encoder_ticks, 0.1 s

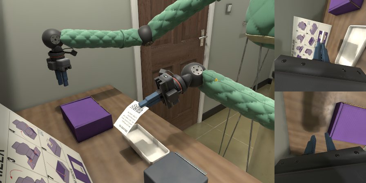R joints 42 42 -34 77 52 -96 -24, 873 -497 156, 3 0 -100, -62 78 -2, 29. L joints 0 4 -46 117 -48 -63 143, 618 -94 167, 94 -1 -33, -33 -8 -94, 0. Torso joints 880. Base. Camera 804 374 451, -31 -85 -42, -93 36 -6
2526,2529,1662,2924,2642,953,1775,29,2045,2094,1527,3383,1506,1336,3678,0,880,0,0,2048

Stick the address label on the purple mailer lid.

2526,2528,1662,2923,2642,953,1775,29,2089,2034,1514,3305,1493,1338,3687,0,881,0,0,2048
